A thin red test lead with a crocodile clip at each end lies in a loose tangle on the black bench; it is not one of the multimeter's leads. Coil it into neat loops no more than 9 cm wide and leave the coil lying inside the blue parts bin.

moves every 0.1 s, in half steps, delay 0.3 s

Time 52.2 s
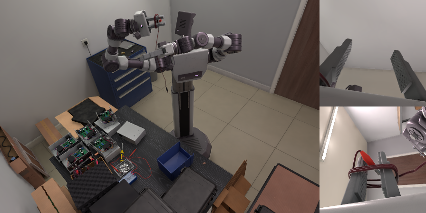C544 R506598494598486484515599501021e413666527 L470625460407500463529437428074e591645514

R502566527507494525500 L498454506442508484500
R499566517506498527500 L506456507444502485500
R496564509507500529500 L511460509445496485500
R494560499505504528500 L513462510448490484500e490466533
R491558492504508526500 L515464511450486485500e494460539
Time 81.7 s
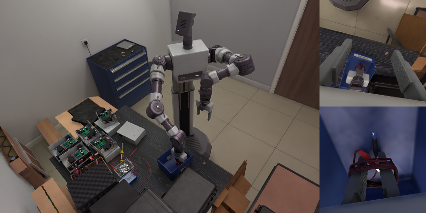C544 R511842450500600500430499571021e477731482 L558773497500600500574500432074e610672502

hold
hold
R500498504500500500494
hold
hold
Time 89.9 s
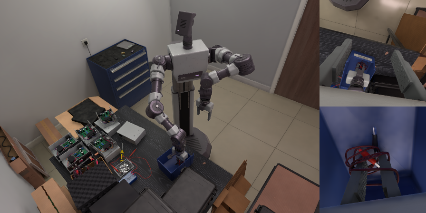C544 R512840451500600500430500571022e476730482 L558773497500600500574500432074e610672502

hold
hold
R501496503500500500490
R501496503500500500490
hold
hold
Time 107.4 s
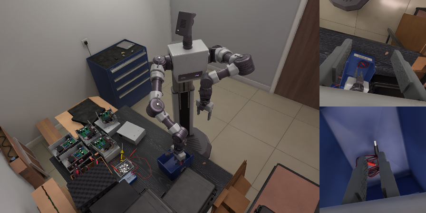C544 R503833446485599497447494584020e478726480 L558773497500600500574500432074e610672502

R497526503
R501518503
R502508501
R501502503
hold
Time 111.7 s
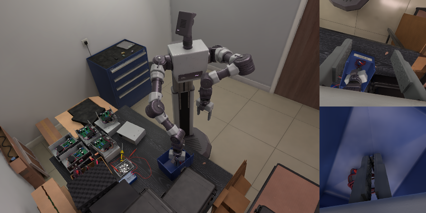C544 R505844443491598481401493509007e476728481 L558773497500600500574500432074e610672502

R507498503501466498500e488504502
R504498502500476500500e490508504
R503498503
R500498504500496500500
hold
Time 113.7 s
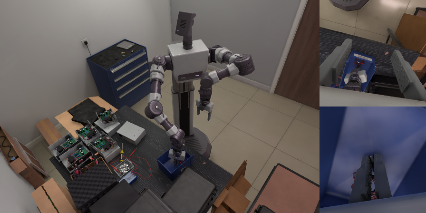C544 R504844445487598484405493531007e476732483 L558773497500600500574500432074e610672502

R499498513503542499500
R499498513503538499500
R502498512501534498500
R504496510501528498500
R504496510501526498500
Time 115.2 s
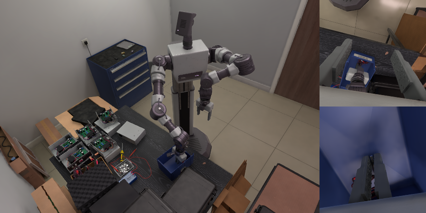C544 R507844451484599497443493582007e481737484 L558773497500600500574500432074e610672502

R511498511
R510498513
R510498513501502498500
R508498512
R509498510
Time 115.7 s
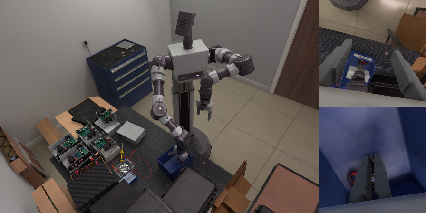C544 R509844453484599497443493582007e482738484 L558773497500600500574500432074e610672502

R508498508
R506498507
hold
hold
hold
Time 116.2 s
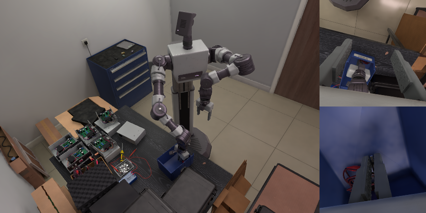C544 R511844455485599498444493582007e482738485 L558773497500600500574500432074e610672502

hold
R498496499
R493496495
R487498490
R481498488
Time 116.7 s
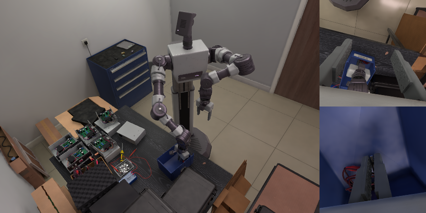C544 R511844455485599498444493582007e482738485 L558773497500600500574500432074e610672502

R478498484
R478498484
R478498484
R480498485
R483498488
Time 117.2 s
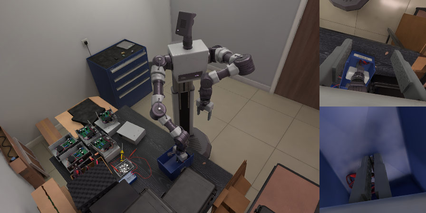C544 R507844451485599498444493582007e481738484 L558773497500600500574500432074e610672502

R488498493
hold
hold
hold
hold
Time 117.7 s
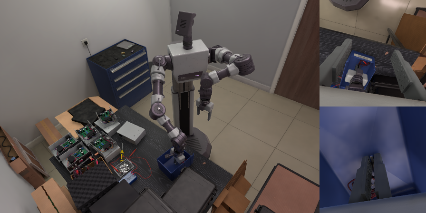C544 R503844448485599498444493582007e480737484 L558773497500600500574500432074e610672502

R502498505
R505498509502500501500
R511498515503498499500
R514496519505498498500e514496497
R515496522
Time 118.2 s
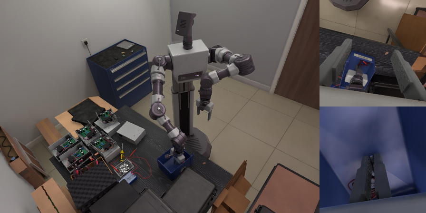C544 R503844449485599498444493582007e480737484 L558773497500600500574500432074e610672502

R516496520503498497500
R517498520503496497500
R516498518506496496500
R515498515506496496500
R513498514503496497500
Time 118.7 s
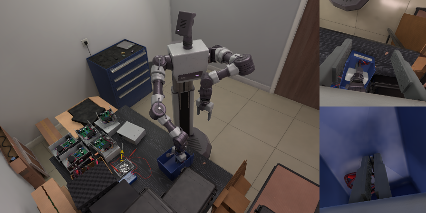C544 R507844453487599501442491581007e480737484 L558773497500600500574500432074e610672502

R513498514503492497500
R512498514504490495500
R511498511504486495500
R511498509502484494500
R511498509502480494500
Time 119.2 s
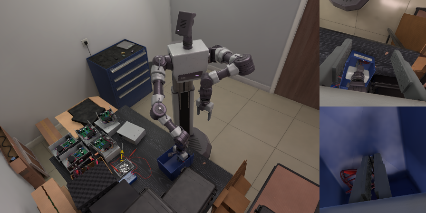C544 R510844456489599505437490577007e481737484 L558773497500600500574500432074e610672502

R510498507504478495500
R508498506503482497500
R507498505501486498500
hold
hold
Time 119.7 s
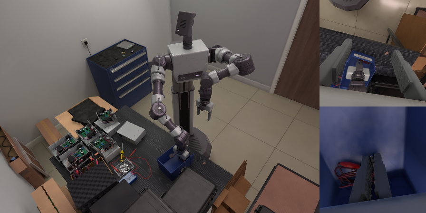C544 R512844457492600506426490566007e481737484 L558773497500600500574500432074e610672502

hold
R499498502
R498498499497500501500
R495498496495502502500
R494496493494502504500
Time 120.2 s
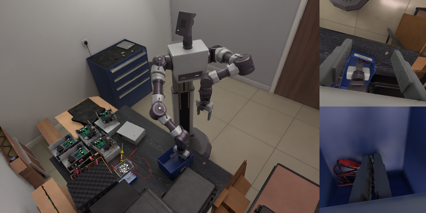C544 R513844457493600506424491564007e481736484 L558773497500600500574500432074e610672502

R492496492491502505500
R491496492491502507500
R490498493491502507500
R492498494491504505500
R495498496494502504500
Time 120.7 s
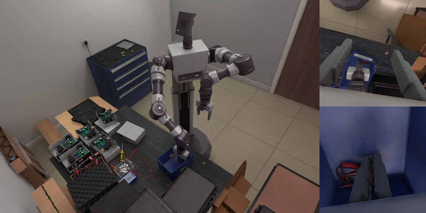C544 R511844455490599500425492566007e480736484 L558773497500600500574500432074e610672502

R497498497495502502510
hold
hold
hold
R498498504
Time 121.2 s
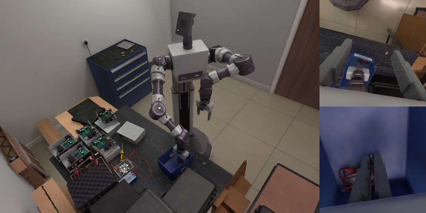C544 R510844453487599496426493567014e480736484 L558773497500600500574500432074e610672502

hold
hold
R501496503
hold
R501492503
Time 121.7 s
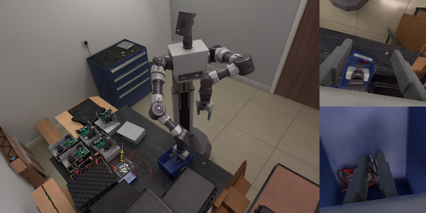C544 R510844454487599495426493567018e480736484 L558773497500600500574500432074e610672502

R499488502
R499484502
R501482503
R501482503
R501484503
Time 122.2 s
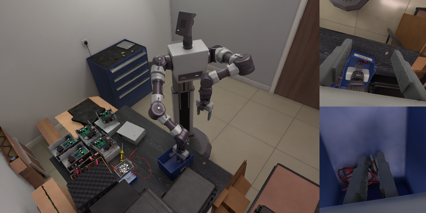C544 R510842453487599495426493567018e479735483 L558773497500600500574500432074e610672502

hold
hold
hold
R499486502
R500472500497502501500
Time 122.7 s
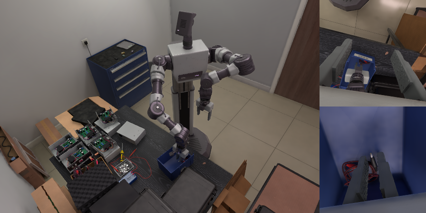C544 R510840454487599496426493567018e478734483 L558773497500600500574500432074e610672502

R500454500495504502500
R499442502494504504500
R501430498492504503500e491454485
R502424496492504503540e500440480
R503424493491504505540e509428480
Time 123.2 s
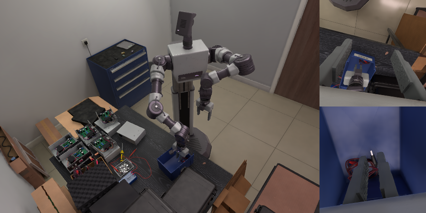C544 R509832453485599493428494569018e475730482 L558773497500600500574500432074e610672502

R506424492491504505540e519424480
R509424489492506503540e520420483
R507426488492506503540e523422486
R508428486492506503540e524434490
R508434486494504504540e522444494
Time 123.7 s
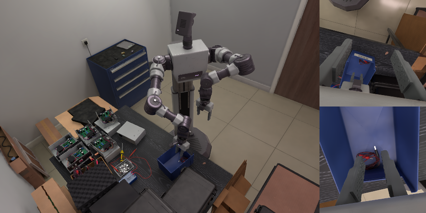C544 R510815451482598486430497572040e476713477 L558773497500600500574500432074e610672502

R507446490495504502540e519452495
R505462493497502503537e517464496
R503478499e513478499
R501492503e509496499
hold
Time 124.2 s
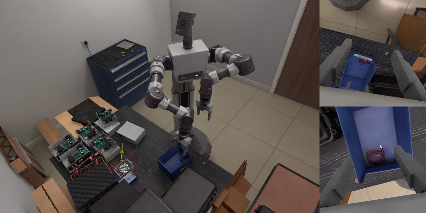C544 R512801447480596482433500574085e480699476 L558773497500600500574500432074e610672502

hold
hold
hold
hold
hold
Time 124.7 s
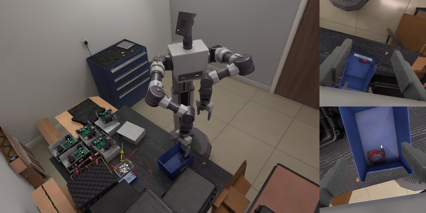C544 R512800447479596482433499574104e480698476 L558773497500600500574500432074e610672502

hold
hold
hold
hold
hold
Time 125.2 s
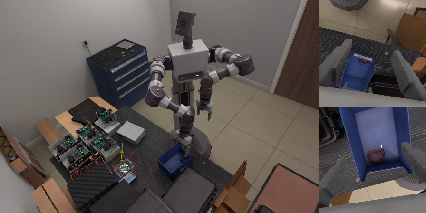C544 R512800447479596482433499574104e480698476 L558773497500600500574500432074e610672502

done
